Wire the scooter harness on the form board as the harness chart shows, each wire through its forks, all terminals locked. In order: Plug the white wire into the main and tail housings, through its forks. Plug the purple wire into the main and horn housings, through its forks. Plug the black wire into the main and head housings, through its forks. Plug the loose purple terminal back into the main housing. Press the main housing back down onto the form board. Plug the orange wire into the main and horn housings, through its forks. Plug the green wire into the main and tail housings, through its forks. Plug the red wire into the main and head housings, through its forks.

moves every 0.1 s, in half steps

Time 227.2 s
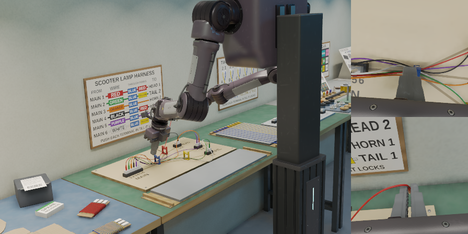C514 R496630784437553558568500574004e609568719 L468647699475594523568500573000e510577602

R505518502 L529468581
R503512501 L534476595
R502508499 L535480597
R501504497 L535482597
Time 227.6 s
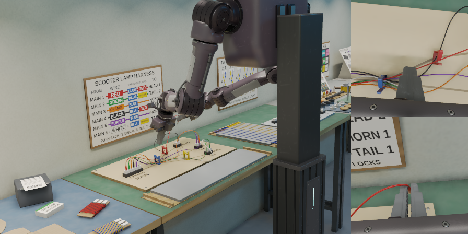C514 R497633784438553557568500574004e607568719 L474643716475594523568500574000e509576619

R501502497 L534482595
R501502497 L530484579
L523486560
L513492531
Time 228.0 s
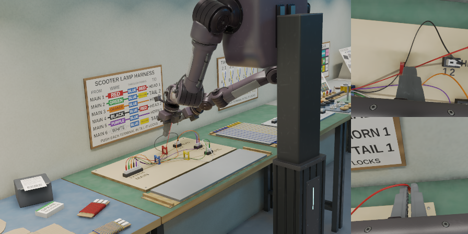C514 R497634784437553557568500574004e607568719 L481639737475594523568500574000e509571636

hold
hold
L498498496
R501498497
